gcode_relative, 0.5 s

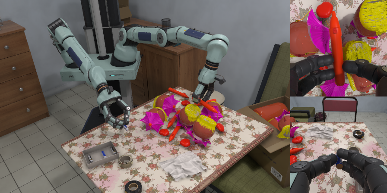R 801 286 844, 66 54 -53, 63 -78 -1, 1, tips 0 -14 176, 15 5 175, -15 14 178. L 650 634 854, 8 -28 -96, 84 -50 21, 14, tips 0 18 158, 15 -19 160, -15 -18 160. Camera 1801 545 1562, -86 -13 -50, -10 99 -8

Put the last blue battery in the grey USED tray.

T1 G91 G1 X67.4 Y-86.3 Z-28.7 A-2.2 B2.4 C-5.8 S0.0
T2 G91 G1 X0.1 Y-0.1 Z0.0 A0.0 B0.0 C0.0 S0.3
